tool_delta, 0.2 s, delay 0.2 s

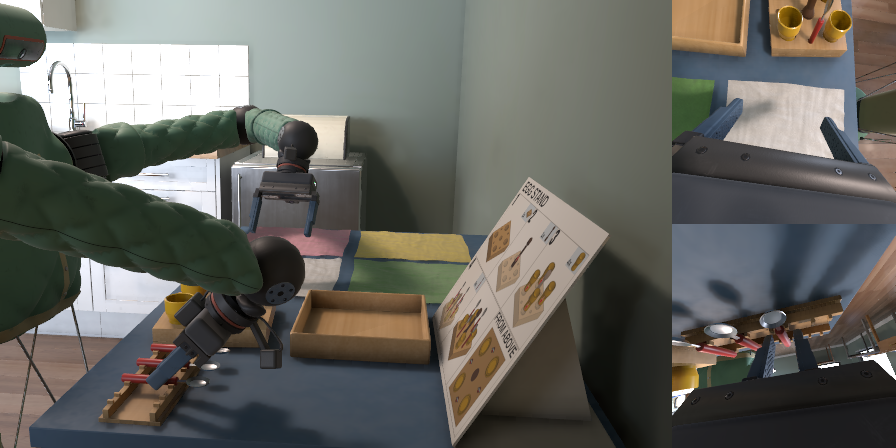R -224 383 792, -70 71 7, -10 0 -99, 27. L -110 300 1293, -14 82 -56, -97 0 25, 109. Base. Camera 419, 0 22 98, 100 -2 0

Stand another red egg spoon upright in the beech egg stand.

R500500510501500501500 L500500500 B500500500
